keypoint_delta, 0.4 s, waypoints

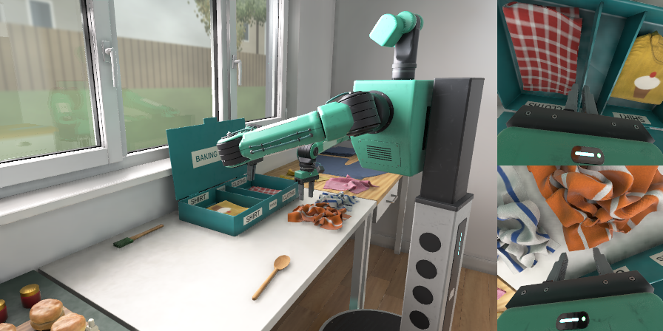R 256 494 1424, 1 100 0, -78 1 -62, 51. L 9 418 1460, -8 99 6, -57 1 -82, 10. Base. Camera 543, 0 24 97, 100 0 0

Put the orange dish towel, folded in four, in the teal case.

R500503500 L522500457500500485509500506 B500500500
